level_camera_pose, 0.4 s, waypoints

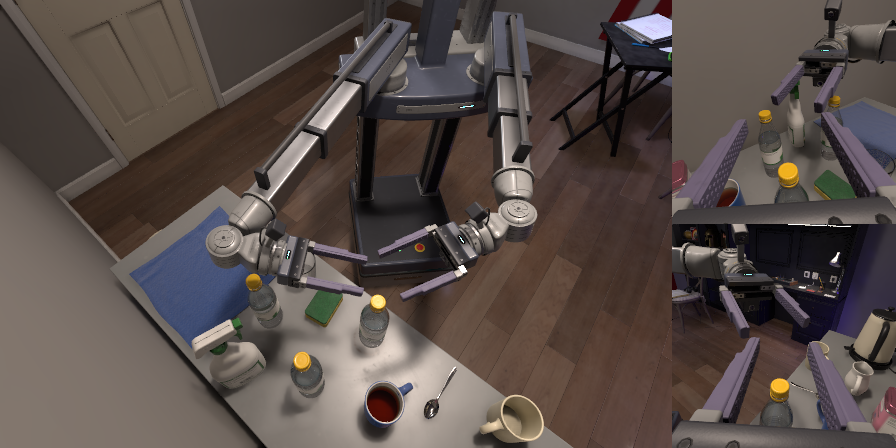R 28 549 279, 97 16 -15, -16 0 -99, 52. L 94 549 281, -92 17 -35, -35 0 94, 80. Camera 868, -2 81 58, 100 2 0
R507637320597516485484500401052 L523637320408517465465500594080

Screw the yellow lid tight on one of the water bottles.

R507653320598515485484500401052 L523653320407515465465500594080
